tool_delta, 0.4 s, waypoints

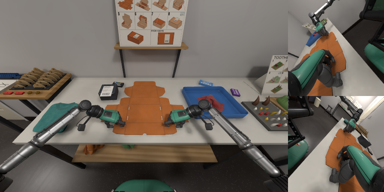R 170 535 294, -15 99 0, -99 -15 -1, 23, tips 17 20 107, 17 72 107, 6 43 75, -10 40 66, -21 39 59. L -160 535 293, 14 99 1, -99 14 -1, 23, tips 17 -20 107, 17 -72 108, 6 -44 74, -10 -40 66, -22 -39 60. Base. Head 0 38. Camera 535, 0 69 73, 100 0 0

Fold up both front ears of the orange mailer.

R500514472500500501499t500501501i500500500m500500500r500500500l500500500 L500486472502500500498t500498500i500500500m500500499r500500500l500500500 B500500500 E502495
